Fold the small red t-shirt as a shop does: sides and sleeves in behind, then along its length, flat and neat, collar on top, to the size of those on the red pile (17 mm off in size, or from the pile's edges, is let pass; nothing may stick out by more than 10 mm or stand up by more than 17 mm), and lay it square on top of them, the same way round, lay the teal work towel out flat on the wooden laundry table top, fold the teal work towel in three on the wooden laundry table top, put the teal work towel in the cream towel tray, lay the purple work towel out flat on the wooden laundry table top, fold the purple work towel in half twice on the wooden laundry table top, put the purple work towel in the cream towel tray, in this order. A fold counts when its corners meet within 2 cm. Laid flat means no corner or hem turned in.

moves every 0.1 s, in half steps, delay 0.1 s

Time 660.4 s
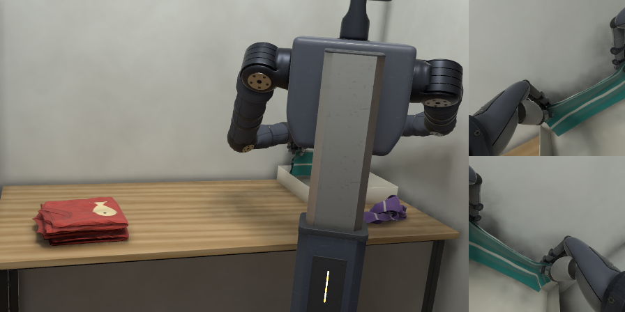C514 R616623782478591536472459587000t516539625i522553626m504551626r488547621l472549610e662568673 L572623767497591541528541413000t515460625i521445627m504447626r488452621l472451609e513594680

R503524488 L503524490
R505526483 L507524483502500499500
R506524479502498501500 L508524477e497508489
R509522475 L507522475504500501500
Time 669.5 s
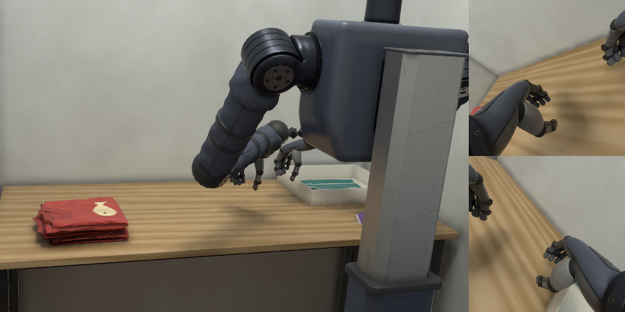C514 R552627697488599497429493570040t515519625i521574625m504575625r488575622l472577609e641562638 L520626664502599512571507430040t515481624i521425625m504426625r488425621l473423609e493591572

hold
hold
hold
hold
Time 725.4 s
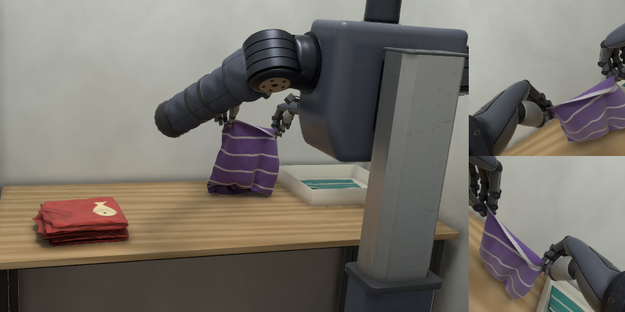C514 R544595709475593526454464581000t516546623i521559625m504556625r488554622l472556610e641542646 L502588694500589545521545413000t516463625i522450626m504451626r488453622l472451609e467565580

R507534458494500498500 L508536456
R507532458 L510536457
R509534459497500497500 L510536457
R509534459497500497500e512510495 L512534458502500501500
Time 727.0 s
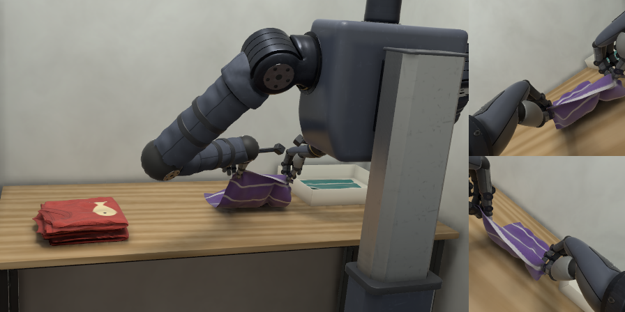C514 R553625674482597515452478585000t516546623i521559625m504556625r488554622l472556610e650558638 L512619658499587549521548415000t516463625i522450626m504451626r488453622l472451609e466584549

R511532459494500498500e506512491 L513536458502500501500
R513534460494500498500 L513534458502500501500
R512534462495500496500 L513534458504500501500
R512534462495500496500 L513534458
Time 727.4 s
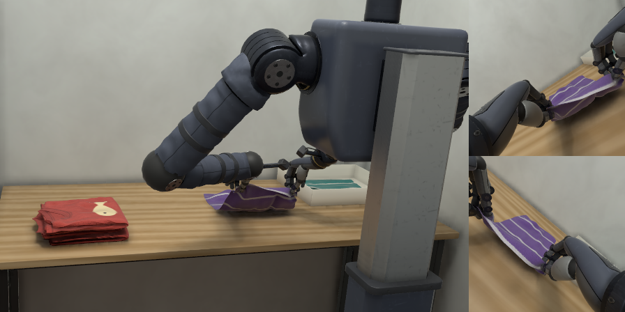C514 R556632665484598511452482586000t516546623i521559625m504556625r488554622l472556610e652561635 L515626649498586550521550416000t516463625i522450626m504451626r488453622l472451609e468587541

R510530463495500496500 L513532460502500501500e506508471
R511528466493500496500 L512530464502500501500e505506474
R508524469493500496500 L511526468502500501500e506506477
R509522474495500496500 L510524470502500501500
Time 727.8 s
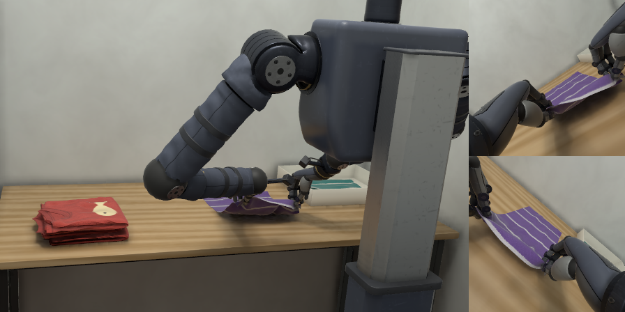C514 R558638657486599506451488586000t516546623i521559625m504556625r488554622l472556610e652564633 L517633640498585552520551417000t516463625i522450626m504451626r488453622l472451609e470589535

R506518477495500496500 L507520475502500501500
R505514481 L508516479502500501500
R504512485496500499500 L507514483
R504510486496500499500 L503510488
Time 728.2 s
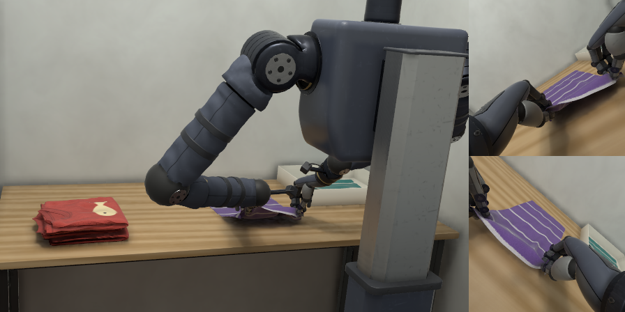C514 R559642653488599504451491587000t516546623i521559625m504556625r488554622l472556610e652566632 L519637636498585553520553417000t516463625i522450626m504451626r488453622l472451609e471590532

R502506492 L502506492
R502504494 L502504494
hold
hold
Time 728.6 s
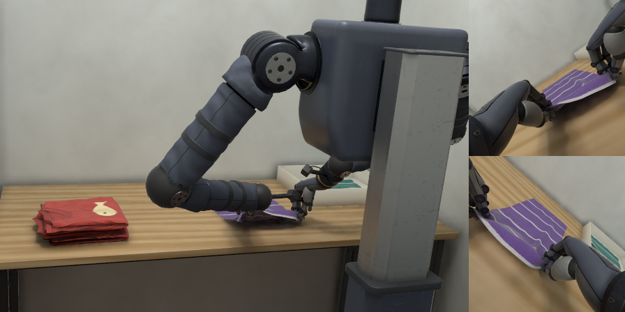C514 R560643651489599502451493587000t516546623i521559625m504556625r488554622l472556610e653567632 L520638634498585553520553417000t516463625i522450626m504451626r488453622l472451609e472590531

hold
R500502500 L499502498502500501500
R501504498499500498500 L500506492502498501500
R502508494499502496500e493500504 L500510485
R504512493e491502502 L500514484501496502500
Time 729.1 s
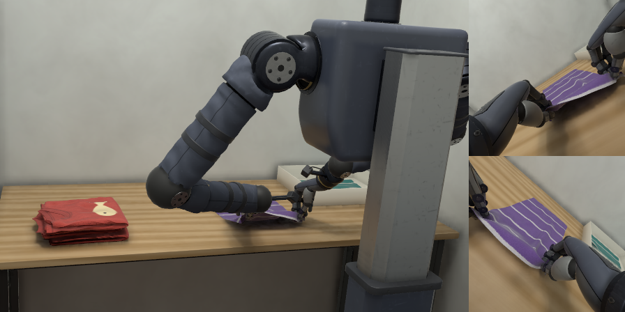C514 R560644651489599502451493587000t516546623i521559625m504556625r488554622l472556610e653567632 L519639633497584554520553418000t516463625i522450626m504451626r488453622l472451609e472590530

R504514493501504496500 L499516481501496502500
R504512495499504496500 L501516480501496502500
R504512495499504496500 L499518479499496502500
R503512497499504496500 L499518481499494502500
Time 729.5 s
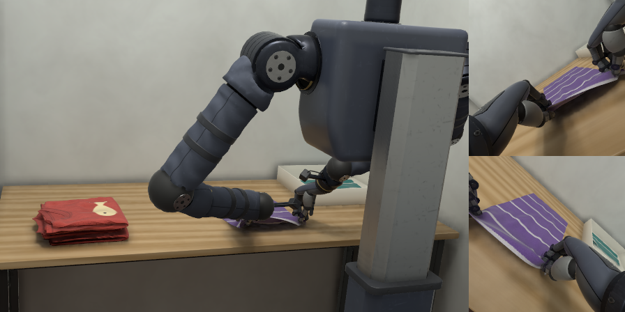C514 R561647649493600502453495588000t516546623i521559625m504556625r488554622l472556610e650568632 L519643628494584555522554419000t516463625i522450626m504451626r488453622l472451609e474591526

R503512497499504498500 L498516483499494502500
R503512497501504498500 L500516484499494502500
R502512499501504498500 L497514487
R502506501501504498500 L496510491500496500500
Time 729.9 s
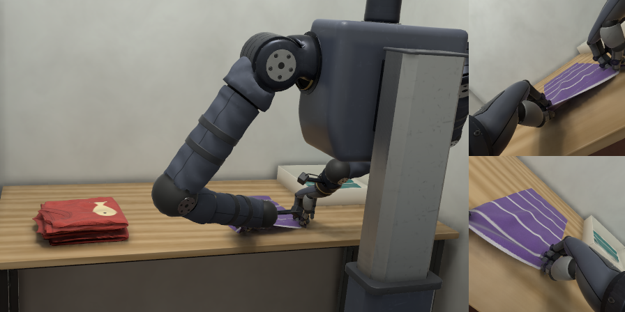C514 R561649648495600502456496590000t516546623i522559625m504556625r488554622l472556610e649570631 L519646625491584554525555420000t516462625i522450626m504451626r488453622l472451609e476593524

R502506501 L497504495500498500500
L499502498
hold
hold
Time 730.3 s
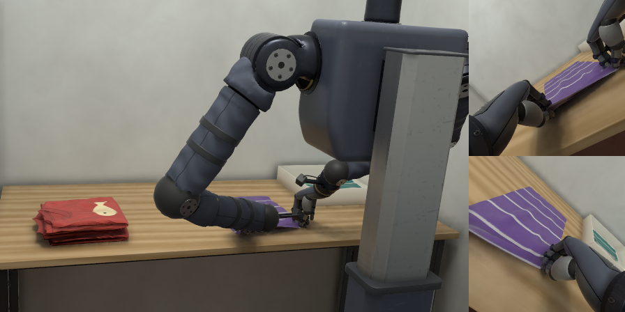C514 R561650648495600502457496590000t516547623i522560625m504556625r488554622l472556610e649570631 L519647624490583554525555420000t516462625i523450626m504451626r488453622l472451609e477593524

R504504499 L499500498494498500500
R507504496t499500499i499499499m500503499r499505500l499505501 L500500494488494499500t500492496i498503498m500498499r499494501l498494502
R508504494t499482502i499511501m500515501r499516501l498515501 L500496492482496497500t499507499i499488501m500487500r499485501l498481502
R507504496t498469502i499519501m500517501r500519500l500524500 L502494492479498494500t499519499i500478500m500476500r499476501l500475501e485494510
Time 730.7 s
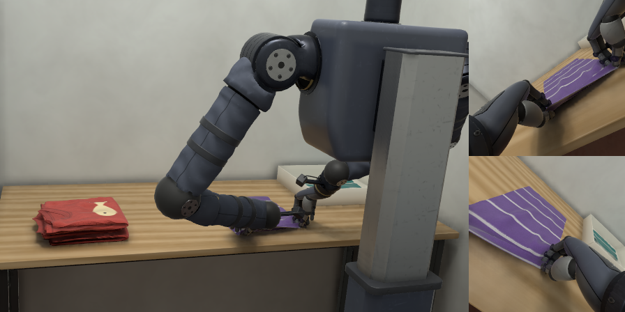C514 R562650647495600502457496590000t517546623i521561625m504558624r487557622l472559610e649570631 L519648623489587549528550418000t516462624i522448626m504449625r487450622l471448610e477593524

R505500495t499468501i500519500m500521501r501520499 L502494494477500492500t499522500i499479500r500477500l501481499
R504502493t499473499i500511499m500517499r501513499l502511499 L502496494477500492500t500515500i499484499m500485500r501485499
R505504491t500480498m500509499l501505499 L504496495477500492500t500506500r501493499l501493499
R505504491t500487498m500502500 L504498493477502494500i500497500
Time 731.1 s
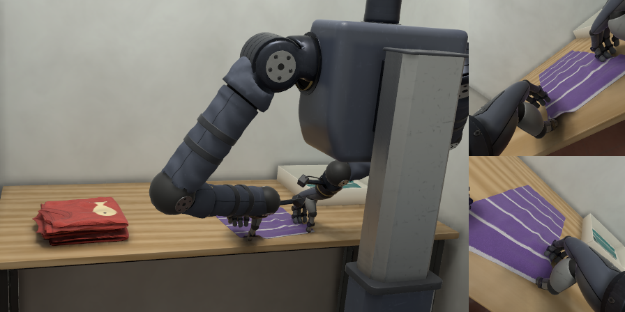C514 R563650646495600502457496590056t515510623i521580625m504583625r488580622l473581610e650571630 L520647620495595532531532410043t515483624i521424625m504425625r488424622l472424610e474592526

R504502493t500496500i500499500m500500501r500499500l500499499 L504498493479502494500
R502502492t500515501i500494500m500497500r500496500l500496500 L502500494479500492500
R502502492t501530498i500488499m500494499 L502504494477500492500
R502502492t503541492i500483497m500491498 L502506494477500492500
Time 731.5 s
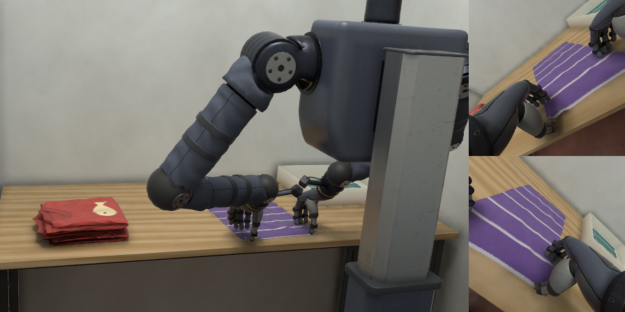C514 R563650645495600501457497590052t515512624i521577625m504581625r488578622l473580609e651571630 L520647618500598518531517407045t515483624i521424626m504424625r488423622l472421609e472591529

R504502495t500495501i500506501m500501501r500504500l500504500 L502508494479500492500
R502500494t499480503m500504501 L501506496483500495500
R504500495 L504504495486500496500
R504502493t499487501 L504504495490500497500
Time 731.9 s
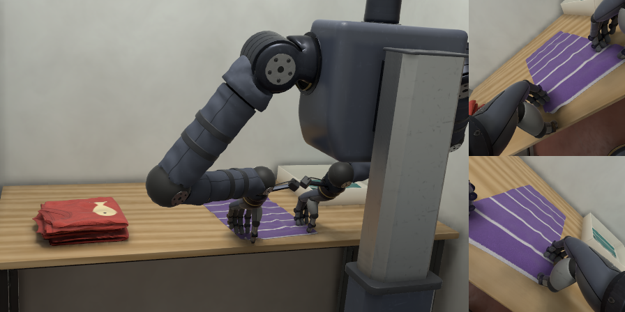C514 R564650644495600502457496590046t516518624i521580626m504580625r488581622l473583609e652571629 L521649617505600503532501405045t515483624i521424626m504424625r488423622l472421609e471590533

R505504491t499491501 L502504494494500498500
R504504493t499493500 L501504496
R504504495
hold
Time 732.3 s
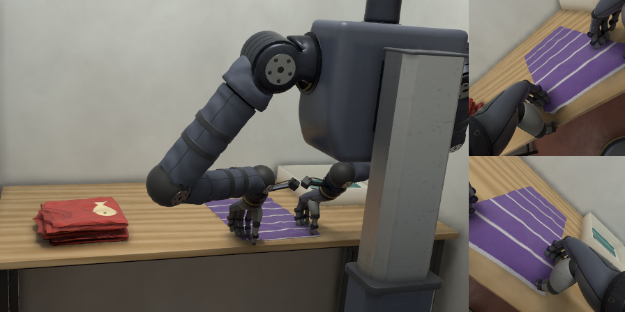C514 R564650643495600502457496590053t515512624i521580626m504580625r488581622l473583609e652571629 L521649616505600500532499405045t515483624i521424626m504424625r488423622l472421609e471590533

R503500497t500497500 L500496500
R502496499e500492506 L500492500
R500486500t500499501 L500484500e492494506
R500476500t500502500 L500476500
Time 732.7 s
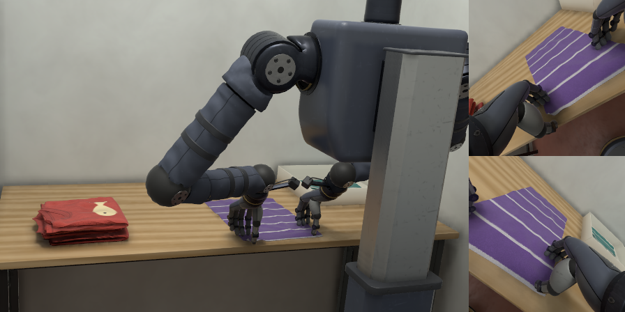C514 R565648642495600502457497590056t515509624i521580626m504580625r488581622l473583609e652570630 L522648616505600500532499405045t515483624i521424626m504424625r488423622l472421609e471590534

R500466500t500504500 L500468500
R500460500 L500462500
R500460500 L500460500502500501500
R500462500 L499464502504500501500
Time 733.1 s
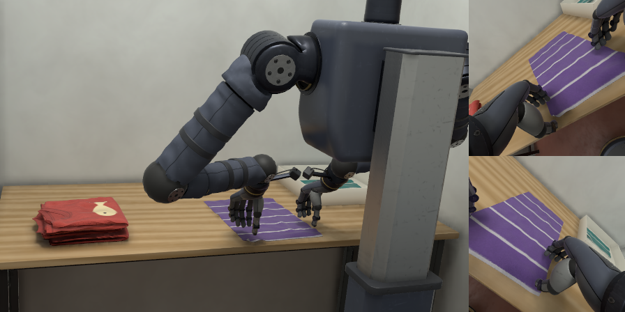C514 R565641642495600502457496590053t515513624i521580626m504580625r488581622l473583609e654567631 L521640616505600501532499405045t515483624i521424626m504424625r488423622l472421609e469588534

R500470500 L499472502506500502500
R500478500 L499480502508500502500
hold
hold
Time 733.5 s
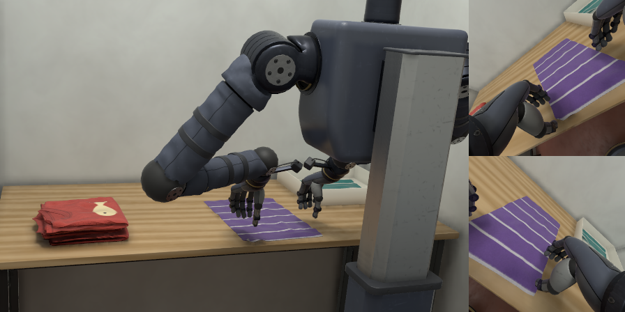C514 R565636642495600502457496590052t515513624i521580626m504580625r488581622l473583609e655566632 L521636616504600505532504405045t515483624i521424626m504424625r488423622l472421609e468588534

R500500500
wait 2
L500500500499506502500
L500500500497512503500
L498502499496522505500
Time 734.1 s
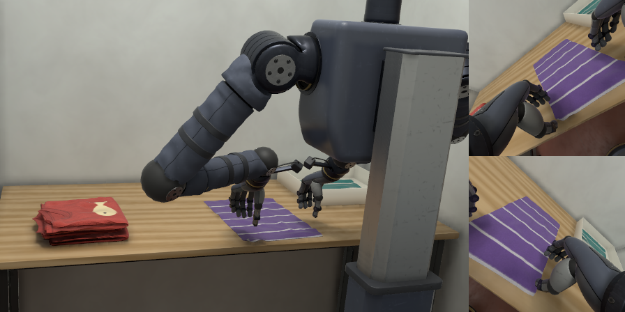C514 R565636642495600502457496590052t515513624i521580626m504580625r488581622l473583609e655565632 L521636616504600505530504405045t515483624i521424626m504424625r488423622l472421609e468588534

L498504499495530505500
L499506498495532505500e471474515
L499508498494532507500
L497512497494534507500
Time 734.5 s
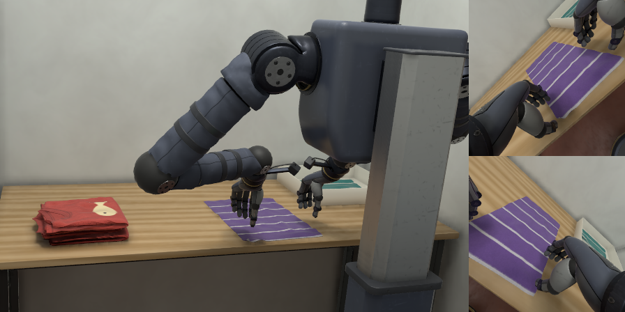C514 R565636642495600502457496590052t515513624i521580626m504580625r488581622l473583609e655566632 L521637616500600501508501400045t515483624i521424626m504424625r488423622l472421609e462583537

L497514497495534505500
L498518493495532505500
L496522493495528505500
L495530488497518503500
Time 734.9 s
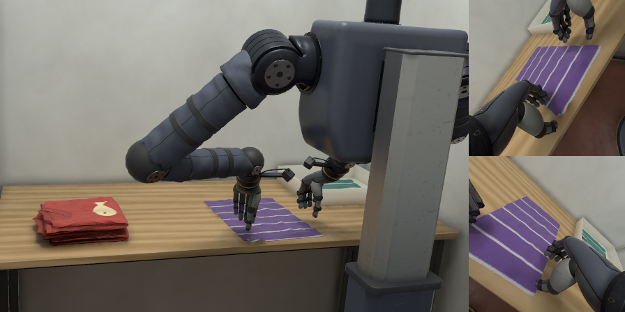C514 R565636642495600502457496590052t515513624i521580626m504580625r488581622l473583609e655566632 L520640614495600497483496401045t515483624i521424626m504424625r488423622l472421609e458579539

L496534484
L496530482
L495520486
L495512486
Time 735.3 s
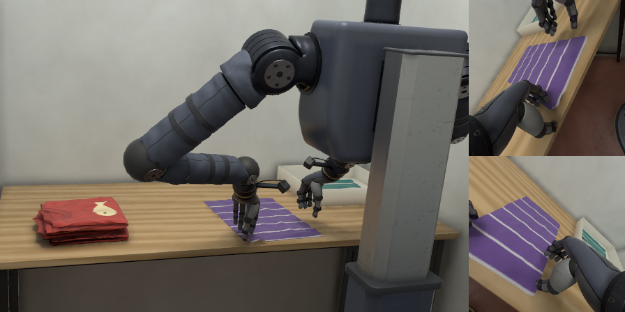C514 R565636642495600502457496590052t515513624i521580626m504580625r488581622l473583609e655566632 L519646612494600496478495403045t515483624i521424626m504424625r488423622l472421609e458579537

L493508486
L495504486
L495504486
L495506486
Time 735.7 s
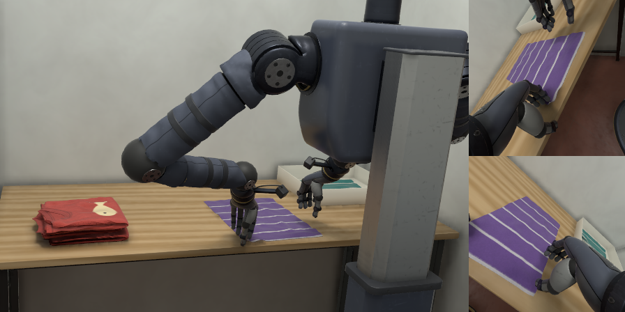C514 R565636642495600502457496590052t515513624i521580626m504580625r488581622l473583609e655566632 L518648609494600496478495402045t515483624i521424626m504424625r488423622l472421609e458578534

L495506488
L496504491
L498502493
L499502496
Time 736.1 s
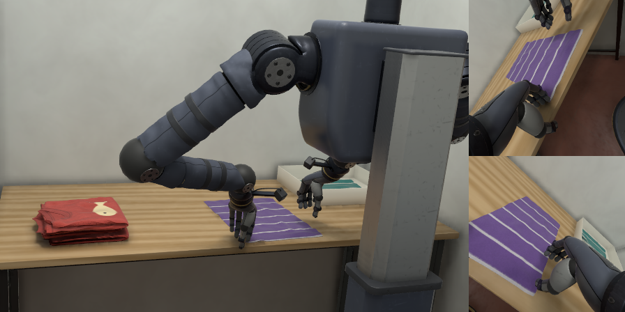C514 R565636642495600502457496590052t515513624i521580626m504580625r488581622l473583609e655566632 L517649606494600497478495402045t515483624i521424626m504424625r488423622l472421609e457577532

hold
hold
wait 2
L500498500i500501499
L500494500
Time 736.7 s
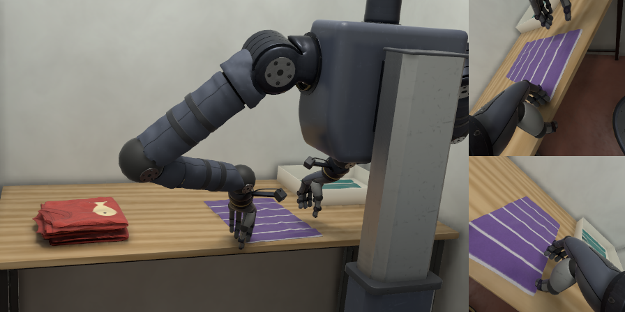C514 R565636642495600502457496590052t515513624i521580626m504580625r488581622l473583609e655566632 L517649606494600497478495402045t515483624i521423626m504424625r488423622l472421609e457577531

L500488500
L500482500500498500500i500499500
L502484501501494498500
L503486503501488496500
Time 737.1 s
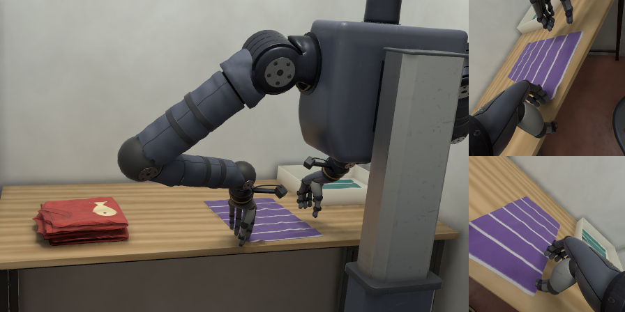C514 R565636642495600502457496590052t515513624i521580626m504580625r488581622l473583609e655566632 L517646606494600497480496402045t515483624i521424625m504424625r488423622l472421609e457577531

L505486505502480494500e508508500
L506482508504474495500e513512497
L508480508504472495500e516516494
L511480507504470493500e518520495
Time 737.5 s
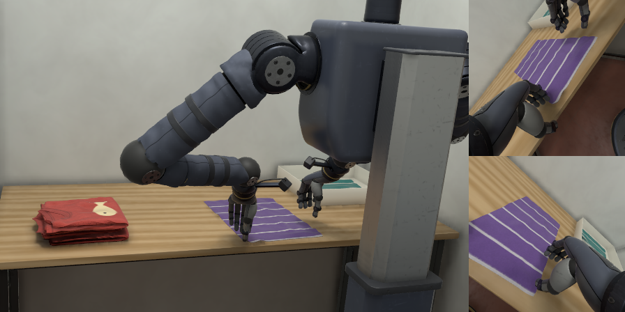C514 R565636642495600502457496590052t515513624i521580626m504580625r488581622l473583609e655565632 L519643607499600498498498400045t515483624i521424625m504424625r488423622l472421609e459579530

L509482506504470493500
L507482506504472495500
L505484505504478495500
L505490504501484496500
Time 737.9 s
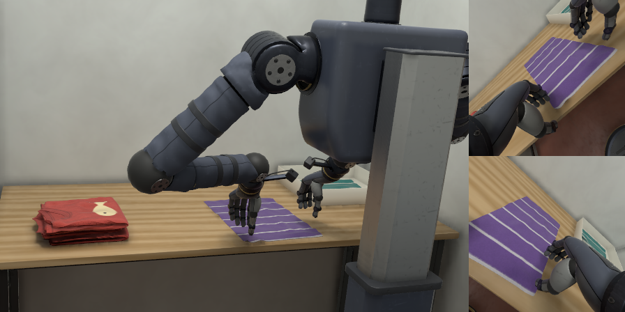C514 R565636642495600502457496590052t515513624i521580626m504580625r488581622l473583609e655566632 L520639609504600501518500402045t515483624i521424625m504424625r488423622l472421609e463583529

L504494501501490498500
hold
L500500500
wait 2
L500498500
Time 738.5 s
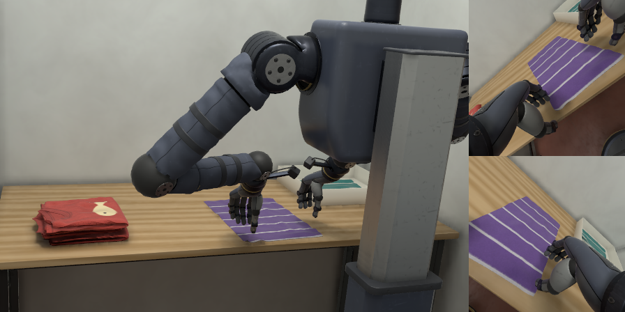C514 R565636642495600502457496590052t515513624i521580626m504580625r488581622l473583609e655566632 L521638609505600502522500403045t515483624i521424625m504424625r488423622l472421609e464584529

R500498500e498500506 Le497506503
Re500506508 Le495514505
Re502512507 Le495522505
Re504516507 Le494526507
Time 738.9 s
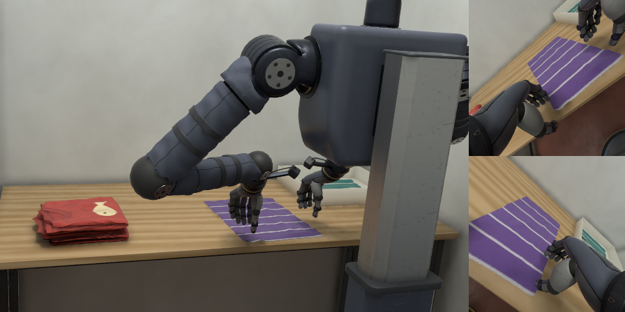C514 R565636642495600502457496590052t515513624i521580626m504580625r488581622l473583609e655567633 L521638609505600502522501402045t515483624i521424625m504424625r488423622l472421609e463587530

R500498500e504520507 Le494530507
Re504522507 L500498500e494532509
Re504522507 Le493534511
Re504524509 Le495536511
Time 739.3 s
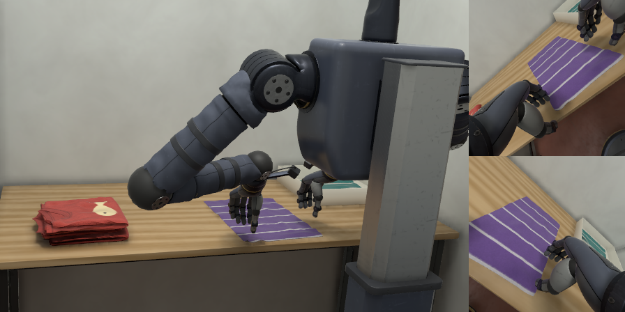C514 R565635642495600502457496590052t515513624i521580626m504580625r488581622l473583609e656571635 L521638609505600502522501403045t515483624i521424625m504424625r488423622l472421609e462594531

Re502522509 Le495536511
R500500500e502520509 L500500500e495534511
Re502520507 Le497530512
Re501518504 L500500500e497526510
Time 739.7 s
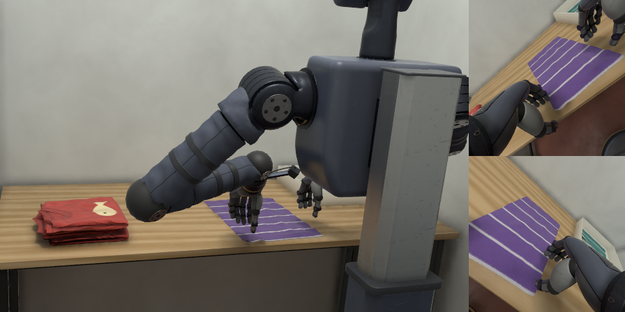C514 R565635642495600502457496590052t515513624i521580626m504580625r488581622l473583609e656575636 L521638609505600502522501402045t515483624i521424625m504424625r488423622l472421609e461599533

Re501514504 Le497522510
R500502500 L500502500
Re499506502 Le501510504
hold
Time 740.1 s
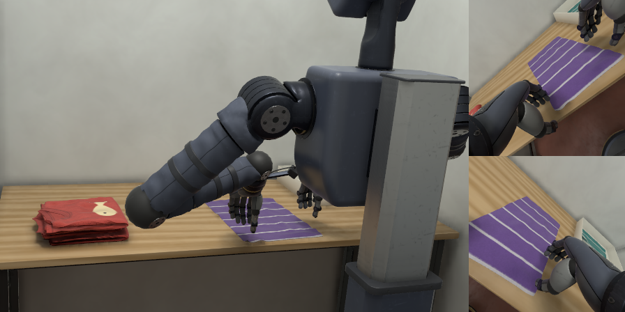C514 R565636642495600502457496590052t515513624i521580626m504580625r488581622l473583609e657578637 L521638609505600502522501402045t515483624i521424625m504424625r488423622l472421609e460604535

hold
hold
hold
R501502496t500501500i500499500r500496500l500496500 L502502501
R502502492498502499500t501506500i500497500m500498500 L503502503498498499500
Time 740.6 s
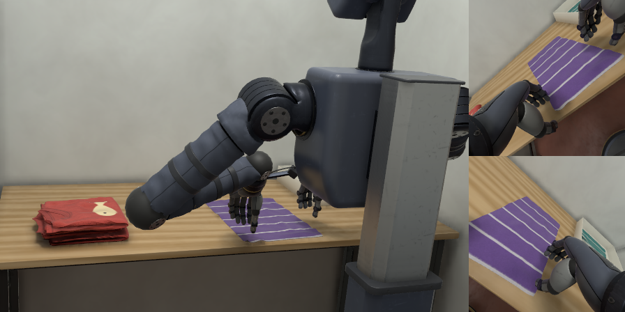C514 R565636642495600502457496590052t515513624i521580626m504580625r488580622l473582609e657579637 L521638609505600502522500402045t515483624i521424625m504424625r488423622l472421609e461605535

R505504489t500503500i500496500m500497500l500498500 L505504505498496499500
R508504486498504501500t500504500m500498500l500499500 L506506508499494498500
R510508480496504501500t500510498i500494499m500496499 L508510508499492498500
R510510478496504501500t500503500i500498500m500499500 L509512506499492498500
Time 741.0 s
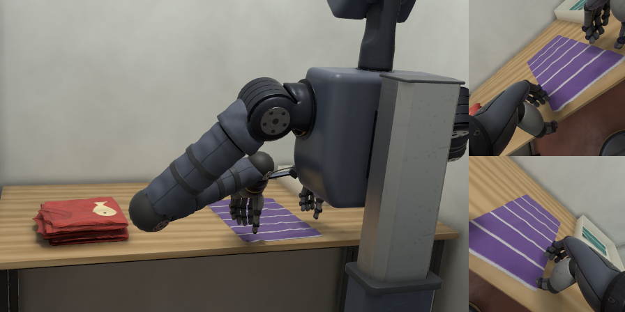C514 R566636639495600500459498591045t515517624i521576626m504578625r488577622l472579609e657579636 L522639611506600500525499403045t515483624i521424625m504424625r488423622l472421609e462606536

R510512478496506499500t500498500i500501500m500499500 L507512506498490499500
R509512482496506499500 L506512508496490499500
R507514483496506501500 L505512505
R509516484496506501500 L505514504499496498500
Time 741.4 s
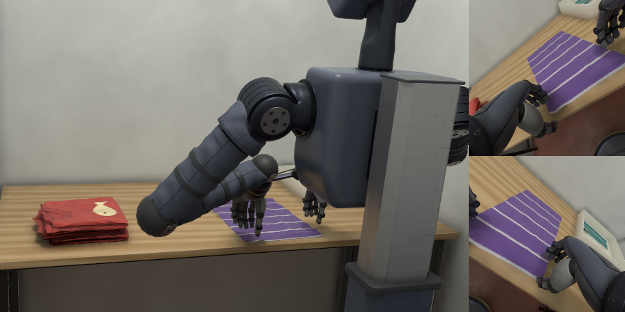C514 R568640635495600497463501593043t515518624i521576626m504576625r488577622l472579609e658583634 L523642612507600499532496405045t515483624i521424625m504424625r488423622l472421609e466610538

R508516486496504501500 L504516501
R508516488496504499500 L504514501
R507518489 L503514503
R507520489 L501516502
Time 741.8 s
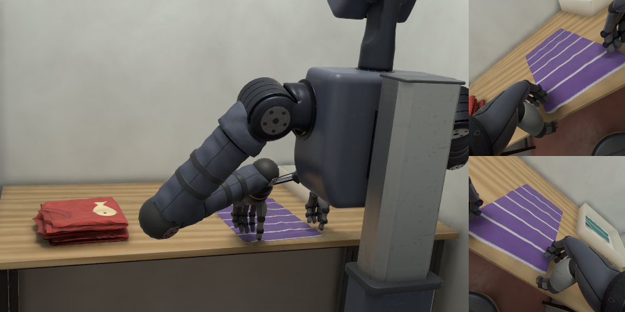C514 R570643632495600494466504594044t515518624i521576626m504576625r488577622l472579609e659585633 L524645613508600499533496406045t515483624i521424625m504424625r488423622l472421609e468611538

R506524493e504504495 L502516501
R504524495e501504496 L501516498
R501520498e501506496 L500514500
R501518498e501506498 L500512500
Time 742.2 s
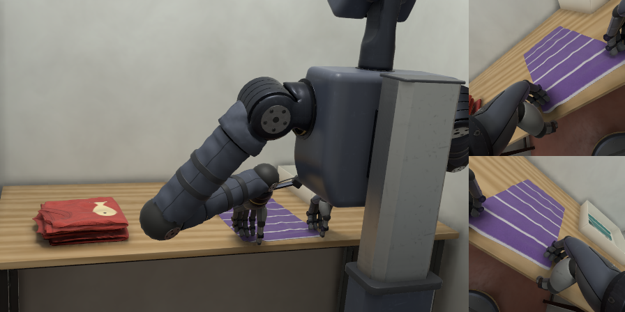C514 R571648631495600494466504594044t515518624i521576626m504576625r488577622l472579609e659586632 L524649613508600499533496406045t515483624i521424625m504424625r488423622l472421609e468611537

R500514500 L500508500
R500508500 L500506500
R500504500
hold
